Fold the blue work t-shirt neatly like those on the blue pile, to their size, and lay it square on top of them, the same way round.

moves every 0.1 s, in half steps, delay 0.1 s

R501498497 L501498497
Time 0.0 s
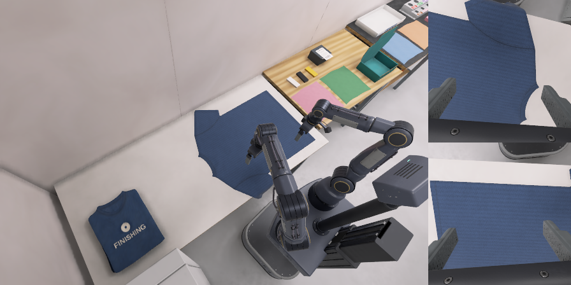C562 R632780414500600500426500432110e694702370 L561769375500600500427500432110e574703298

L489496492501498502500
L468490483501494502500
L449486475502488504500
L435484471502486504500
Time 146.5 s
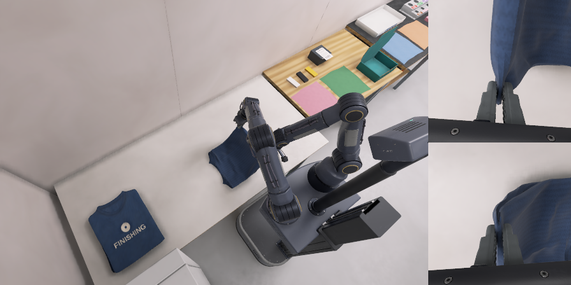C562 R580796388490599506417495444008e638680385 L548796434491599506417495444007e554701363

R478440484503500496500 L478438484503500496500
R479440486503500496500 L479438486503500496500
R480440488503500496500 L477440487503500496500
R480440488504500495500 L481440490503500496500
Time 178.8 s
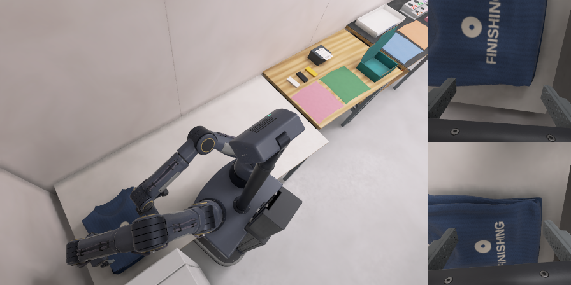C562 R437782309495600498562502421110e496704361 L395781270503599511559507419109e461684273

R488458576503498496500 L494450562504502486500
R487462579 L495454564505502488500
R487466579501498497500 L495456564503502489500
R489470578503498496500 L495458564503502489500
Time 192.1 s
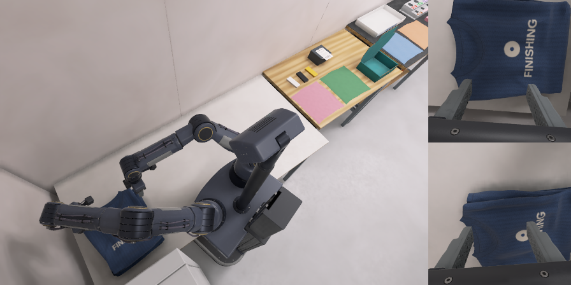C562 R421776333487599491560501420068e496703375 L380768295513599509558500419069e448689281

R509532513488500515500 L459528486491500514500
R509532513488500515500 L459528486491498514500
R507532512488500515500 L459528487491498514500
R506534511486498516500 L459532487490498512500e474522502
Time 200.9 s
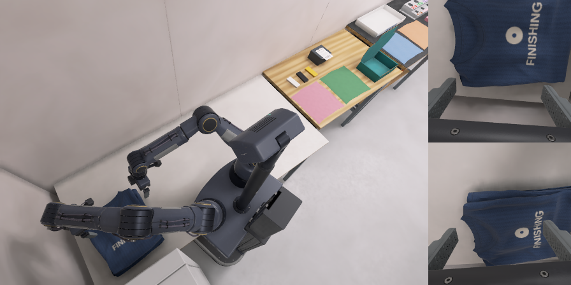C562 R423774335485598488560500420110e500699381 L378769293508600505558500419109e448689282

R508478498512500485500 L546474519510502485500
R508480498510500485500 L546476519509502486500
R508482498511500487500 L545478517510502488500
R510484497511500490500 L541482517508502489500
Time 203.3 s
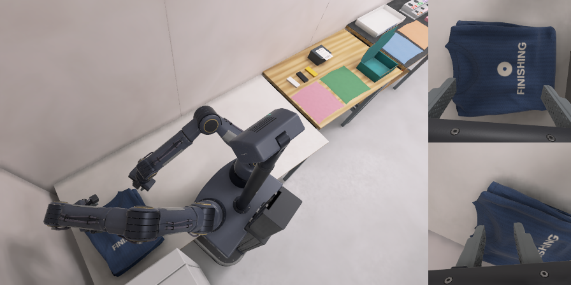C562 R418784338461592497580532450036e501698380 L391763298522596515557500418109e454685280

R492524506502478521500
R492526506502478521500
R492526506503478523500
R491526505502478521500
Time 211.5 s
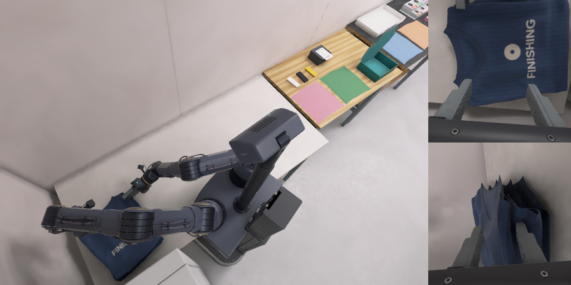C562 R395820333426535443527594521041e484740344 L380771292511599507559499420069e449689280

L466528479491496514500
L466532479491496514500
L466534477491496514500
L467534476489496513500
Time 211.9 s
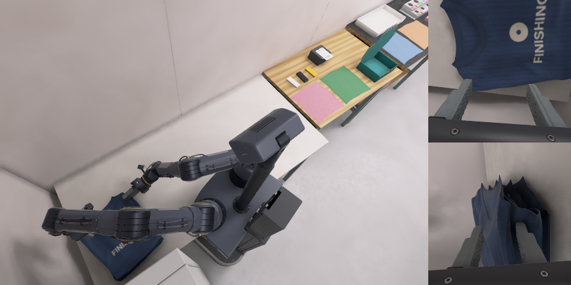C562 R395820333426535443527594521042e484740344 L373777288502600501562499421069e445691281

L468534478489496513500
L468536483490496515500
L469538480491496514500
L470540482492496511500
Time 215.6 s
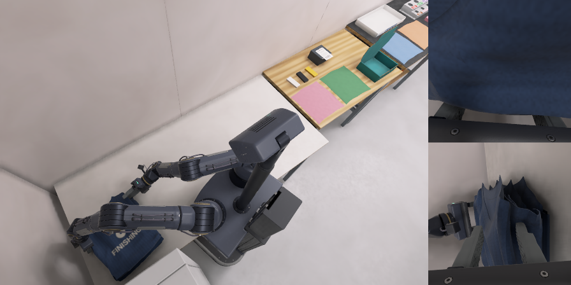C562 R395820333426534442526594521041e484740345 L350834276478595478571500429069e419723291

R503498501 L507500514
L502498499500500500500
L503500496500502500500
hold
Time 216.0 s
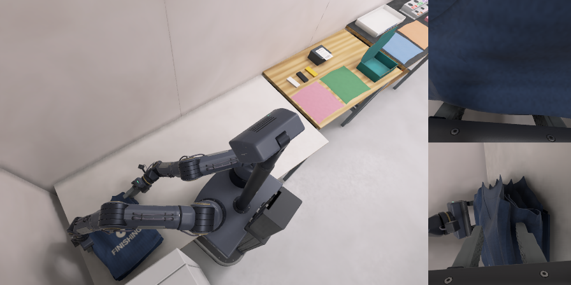C562 R395820334426534442527594521041e484740345 L350834276478595478571500429069e419723292

R502500499
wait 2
L505500502500502500500
R502496499500502500500
R502494499
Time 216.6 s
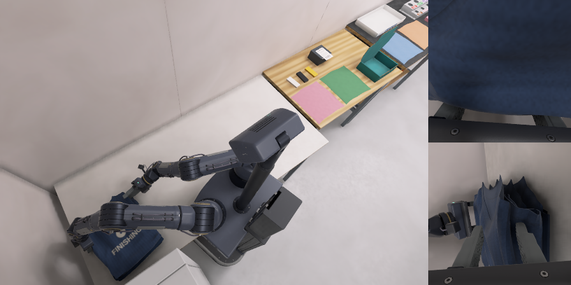C562 R395820334426534442526594521041e484740345 L350834276478595478570500428070e419723291

R502492499
R500492500500500500500
R500492500 L507500505
L509498509502502499500
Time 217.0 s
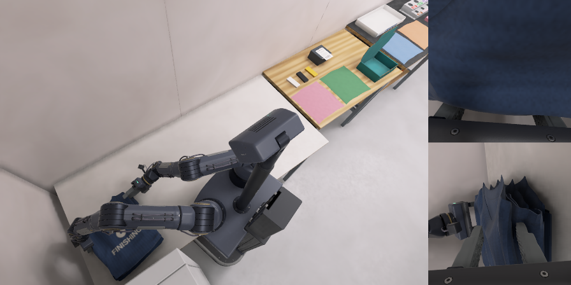C562 R395819333425534443527594521042e484739344 L350834276478595478570500428070e419723291

L508498511
R504498500 L507498510500504500500
R505498502 L506498511
L504498512
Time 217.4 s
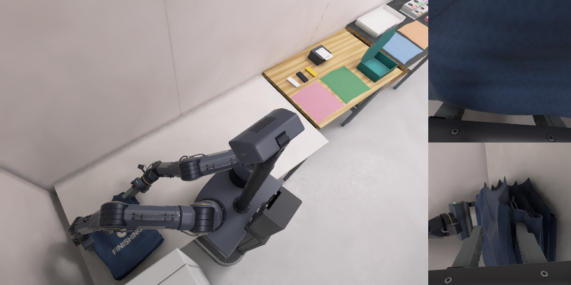C562 R395819333425534443527594521042e484739344 L351834278478595479569500427069e419722292

R504498503 L503498510499502498500
L503498510500504500500
R505498502 L503498510500504500500
L504498512500504500500
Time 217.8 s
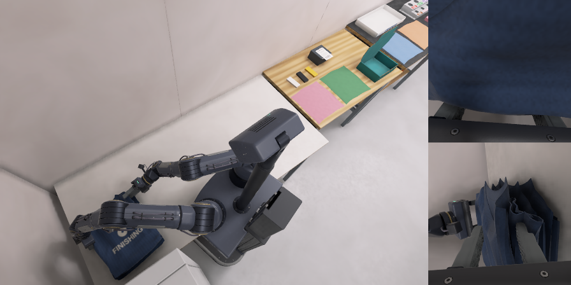C562 R395819334425534443527594521042e484739344 L351834280478595479567500426069e419722293

R505498502 L506498511
L506498511500502500500
R504498503 L505498509500502500500
R504498503 L503498510500504500500
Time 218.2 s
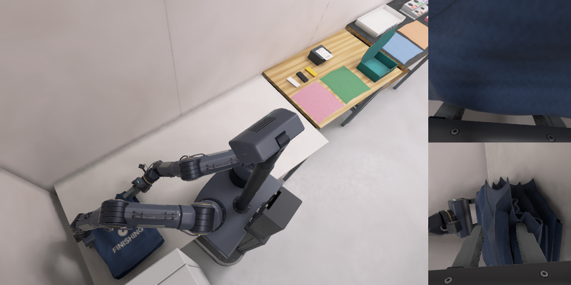C562 R396819334425534443527594521042e484738344 L351834282477595480566500425069e420721294

L504498512500504500500
R504498503 L506498511
L504498507500502500500
hold
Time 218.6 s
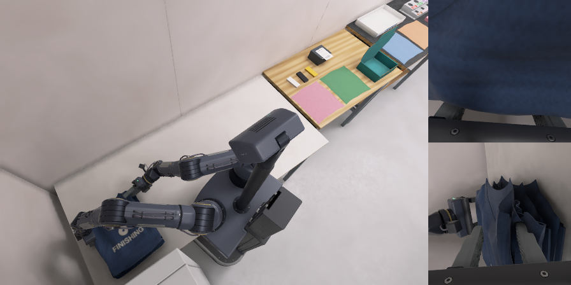C562 R396819334425534443527594521042e484738344 L352834284477595480565500424069e420721294

hold
hold
R502498499
R500498496
R497498495
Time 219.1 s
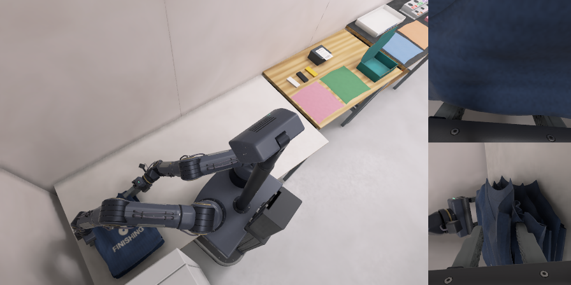C562 R396819334425534443527594521042e484738344 L352834284477595481564500423069e420721294

R495500494
R495500494
R495498491
R496498493
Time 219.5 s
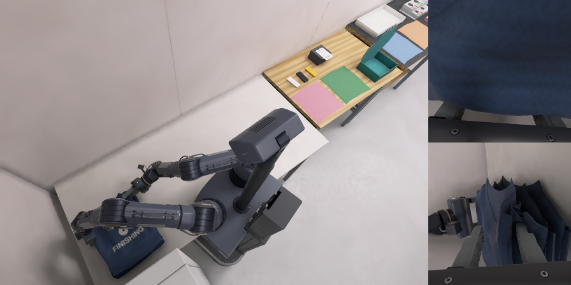C562 R395819333425534443527594521042e484739344 L352834284477595481564500423069e420721294

R496498493
R498498496
hold
R502498499
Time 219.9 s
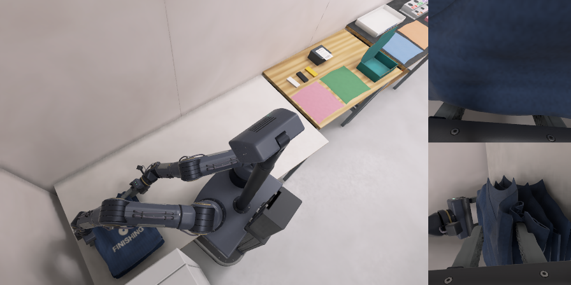C562 R394819332425534443527594521042e484739344 L352834284477595481564500423069e420721294

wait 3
R504496503500498500500 L490494489498500501540
R506492503 L480488479
R507492505 L481478481501502502500
R509492504 L488468486501502502500
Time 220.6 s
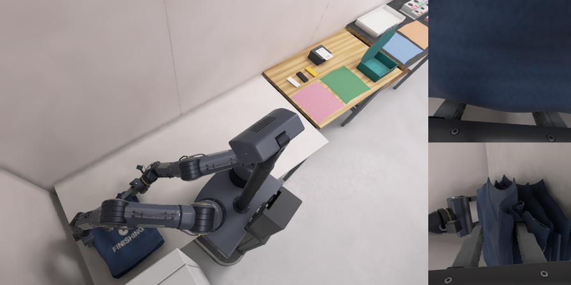C562 R394818332426534442527594521042e484739344 L349833282477595480564499423078e419722293

R511492508 L495454491
R515492510 L497444495
R515494512 L500434496
R517494511 L504430495
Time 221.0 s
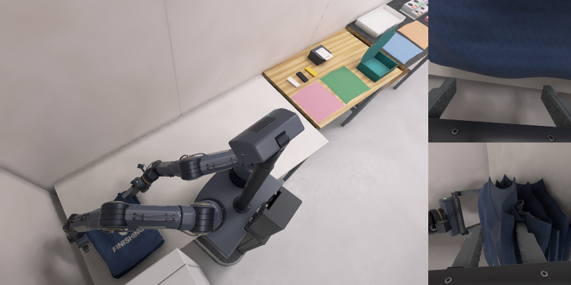C562 R396817334426534442527594521042e485737345 L347825280476595481563500423109e421718291

R518494513 L508428498501500497500
R519494515 L513432500504502495500
R519496515 L517428502504502495500
R519496515 L524428503503502494500
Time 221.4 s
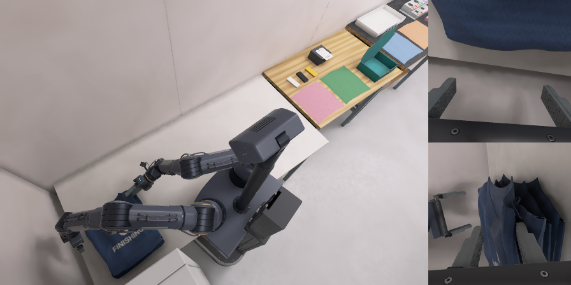C562 R399816336426534442527594521042e485735345 L348811280477596482563500422109e426710289

R518496513 L527428508505502493500
R519496515 L530428509506502495500
R518496513 L533432512506502495500
R518494513e501500497 L536434513505502493500
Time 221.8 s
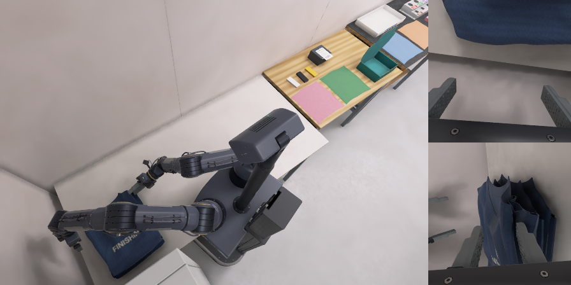C562 R402816339426534442527594521042e485733346 L353796281481597486562500421109e433701287

R518496513 L539438514506502490500
R518498513 L539440514509502486500
R515496512 L542442519510502485500
R515496512 L545442521509502486500
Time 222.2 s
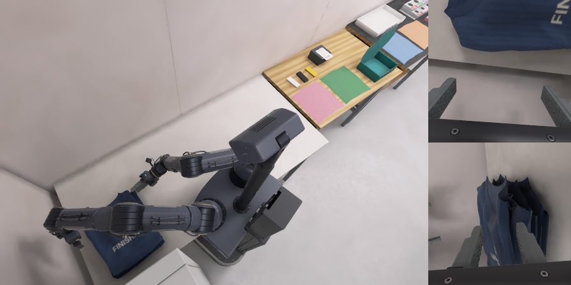C562 R406815342426534442527594521042e485732346 L360783283488599491560500420109e440694285

R515496510 L549444524510502488500
R515498510 L551444525511502487500
L554446526510502485500
L555450528509502486500
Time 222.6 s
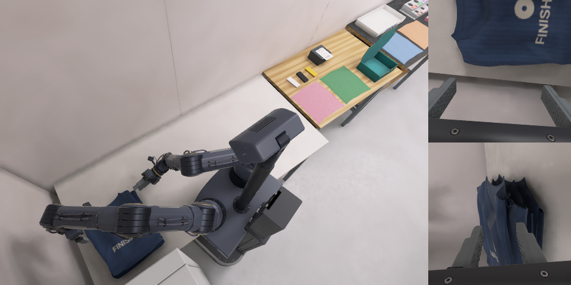C562 R408815344426534442527594521042e485731346 L370772288496600498559500419109e447689283

L557452531509502486500
L558454533510500488500
L558456533510500488500
L559460530510502488500
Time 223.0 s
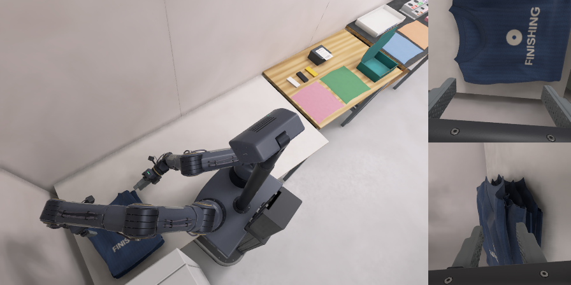C562 R409815344426534442527594521042e485731347 L381762294506600504558500419109e454685282

L560462532508502489500
L558464533508502489500
L555468532508502489500
L554472530508502489500
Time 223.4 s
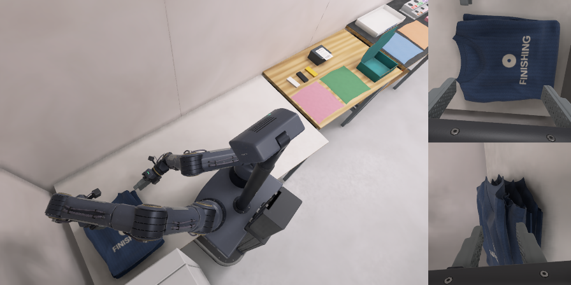C562 R409815344426534442527594521042e485731347 L392755300513599510557500418109e461682280

L552474529506500490500
L547478525505500493500
L530484518
L514494506501500497500
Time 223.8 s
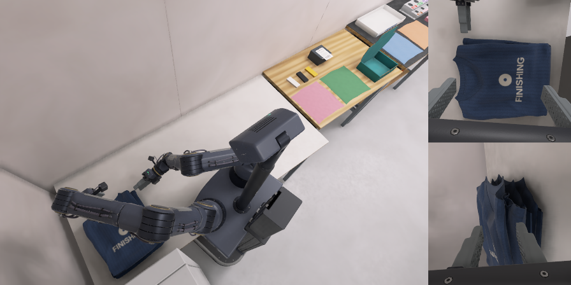C562 R409815344426534442527594521042e485731347 L403749306520597514557500418109e466680279

hold
hold
L503498501
hold
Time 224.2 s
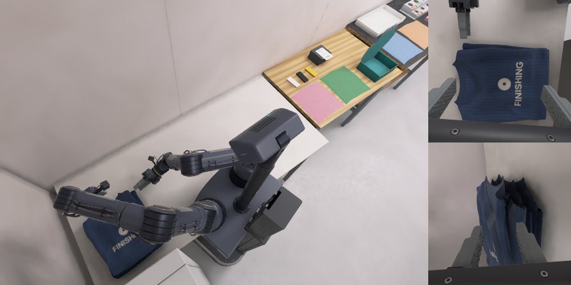C562 R408815344426534442527594521042e485731347 L404749307521597514557500418109e467679279

R507492501501500497540
R514482504504500495540
R520472508507500492540
R523466509508500489540
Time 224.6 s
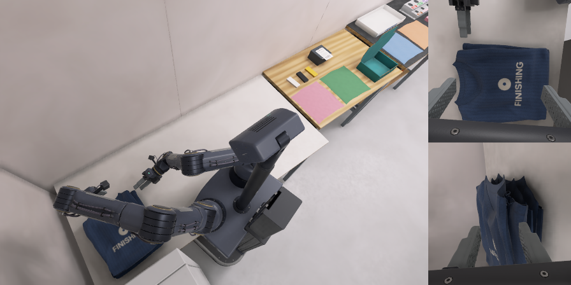C562 R410813345427537443529593523056e486729346 L404749307521597514557500418109e467679279

R524462508508500489540
R527460508510500488533
R530460509511500487500
R530460509511500487500e535454484
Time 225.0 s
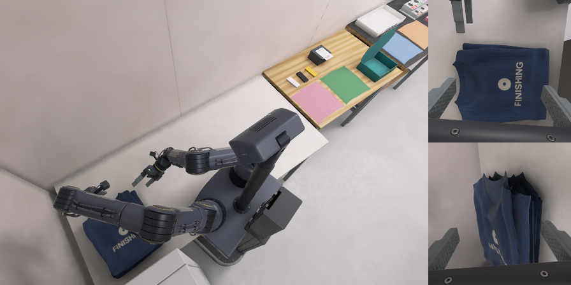C562 R415806346430547446537588529110e492719344 L404749307521597514557500418109e467679279

R531458511510500485500e537456485
R530458509510500485500
R528458510511500487500
R530458509511500487500
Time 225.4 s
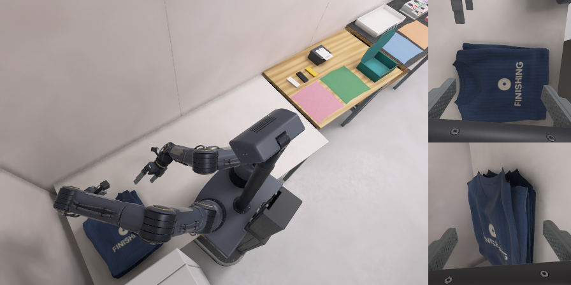C562 R421797348436558450546582535110e499710341 L404749307521597514557500418109e467680279

R528460510510500488500
R527462508510500488500
R524466508508500489500
R522468507508500489500e527480491
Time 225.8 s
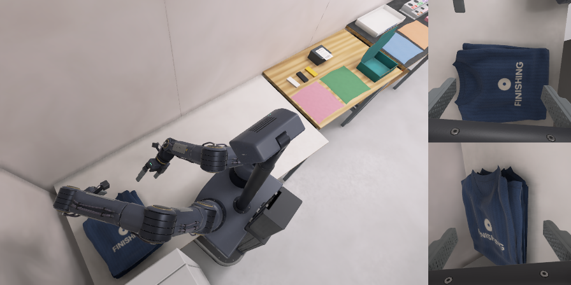C562 R426789350441567454553575541110e507701340 L404749307521597514557500418109e467680279

R517478507505500493500e518488491
R510486502503498496500
hold
hold
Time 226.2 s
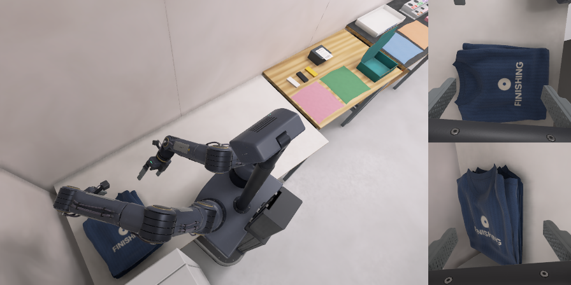C562 R429786351445571456556571543110e512698338 L404749307521597514557500418109e467679279

R503500501
hold
hold
hold
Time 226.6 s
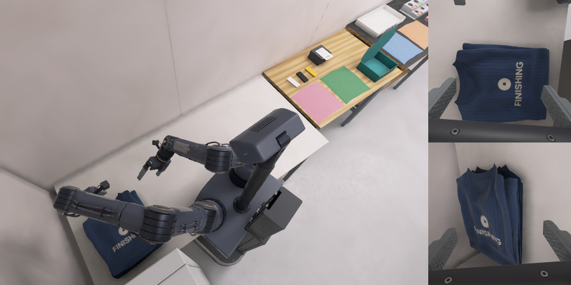C562 R429786351445571456556571543110e512698338 L404749307521597514557500418109e467679279

hold
R503498501
hold
hold
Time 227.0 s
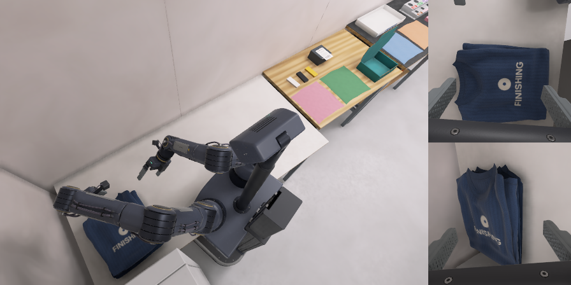C562 R429786351445571456556571543110e511698338 L404749307521597514557500418109e467679279

done
